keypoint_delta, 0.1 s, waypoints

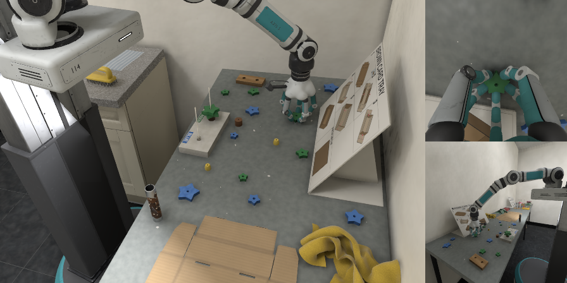R 238 754 1030, 0 100 0, 83 0 56, 32, tips 0 -24 146, 23 -8 146, 14 20 146, -14 19 146, -22 -7 146. Base. Camera 1568, -5 64 77, 100 7 0

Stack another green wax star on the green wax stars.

R499491500512499509488499492t500503499i494502498m497495498r504495498l505502498 B501500500
